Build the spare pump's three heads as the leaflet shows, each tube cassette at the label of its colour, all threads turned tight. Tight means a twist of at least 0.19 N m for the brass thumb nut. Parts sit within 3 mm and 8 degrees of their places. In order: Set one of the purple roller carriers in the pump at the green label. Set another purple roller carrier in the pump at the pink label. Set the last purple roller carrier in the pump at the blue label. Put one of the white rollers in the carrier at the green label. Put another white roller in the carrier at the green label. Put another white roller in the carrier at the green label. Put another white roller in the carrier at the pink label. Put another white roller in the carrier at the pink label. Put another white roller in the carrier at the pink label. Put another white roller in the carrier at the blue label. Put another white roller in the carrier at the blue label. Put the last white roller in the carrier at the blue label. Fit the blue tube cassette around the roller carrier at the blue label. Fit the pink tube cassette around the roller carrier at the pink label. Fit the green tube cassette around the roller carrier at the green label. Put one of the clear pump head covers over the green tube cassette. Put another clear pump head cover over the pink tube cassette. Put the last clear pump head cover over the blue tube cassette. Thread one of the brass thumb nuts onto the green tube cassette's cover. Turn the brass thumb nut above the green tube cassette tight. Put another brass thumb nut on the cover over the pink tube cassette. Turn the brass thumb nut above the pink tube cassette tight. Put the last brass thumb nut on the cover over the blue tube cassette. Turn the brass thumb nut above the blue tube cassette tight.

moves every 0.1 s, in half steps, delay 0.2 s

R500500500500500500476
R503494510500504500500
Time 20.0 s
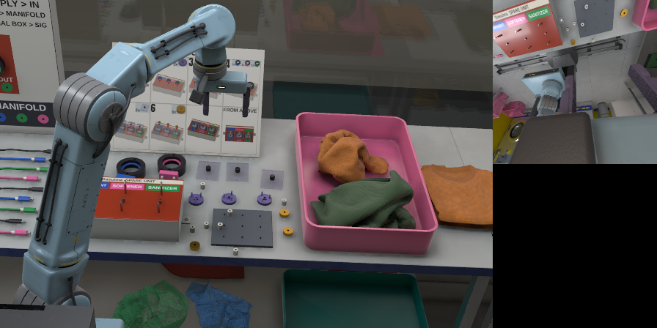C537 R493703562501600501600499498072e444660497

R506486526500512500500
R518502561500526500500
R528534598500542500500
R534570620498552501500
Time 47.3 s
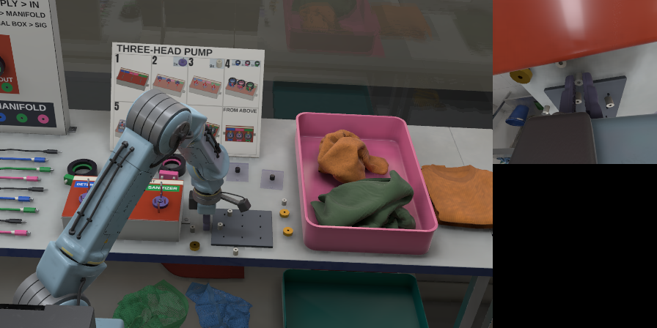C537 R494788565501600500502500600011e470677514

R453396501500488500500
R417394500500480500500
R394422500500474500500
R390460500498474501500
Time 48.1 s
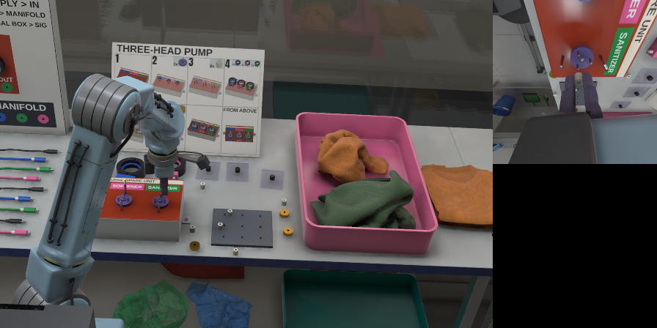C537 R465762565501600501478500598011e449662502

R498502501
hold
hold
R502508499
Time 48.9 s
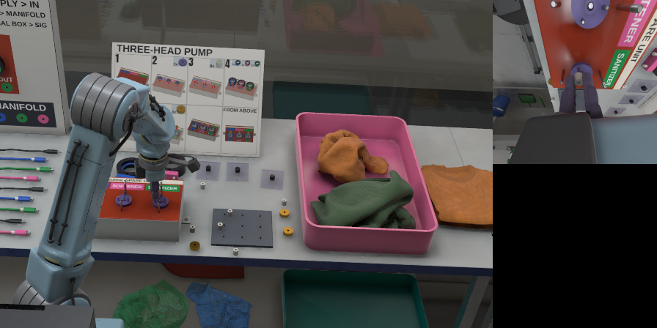C537 R463766565500600501476499597011e450663504

R502516499
R500508500
hold
hold
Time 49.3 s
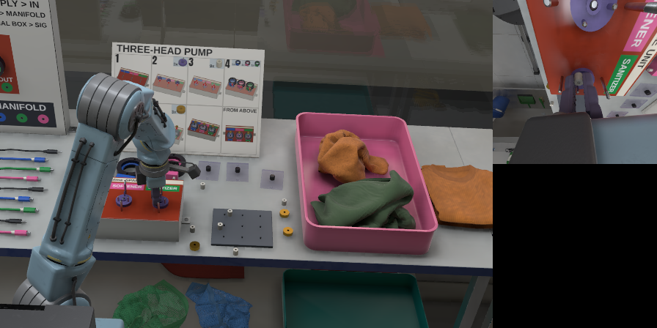C537 R463770565500600501476499597011e451664505

R500502500500500500510
R500502500500500500505
hold
hold
R500498500
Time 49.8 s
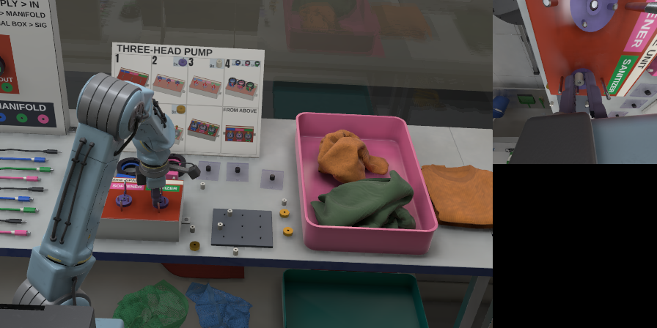C537 R463770565501600501476499597017e451664506

hold
R501488497
R501472497
R505448509500510500500
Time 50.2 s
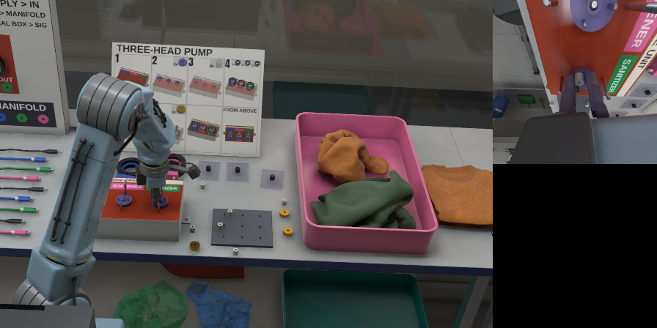C537 R463769565501600501476499597016e451664505

R517426529500528500500
R535438556500552500503
R553484583500578500500
R564536602498596501500
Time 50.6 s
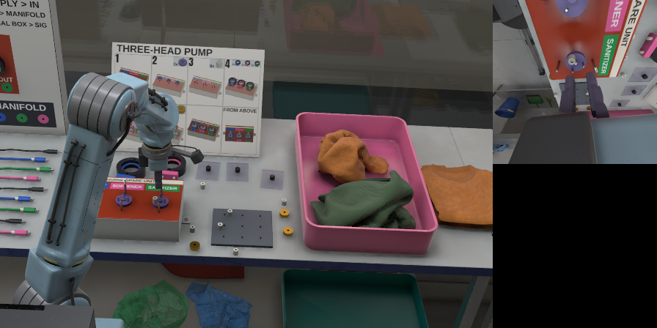C537 R467756571501600501497499600018e449663503

R567574609498602501500
R564596604500598500500
R560606595501590497500
R547596575501572497500
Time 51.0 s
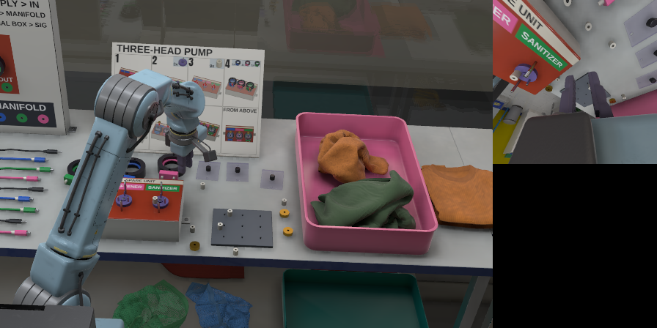C537 R481769593500600500565500576019e458678526

R525566541502540499500
R512538514502516499500
R502516504
R498504501500500500500
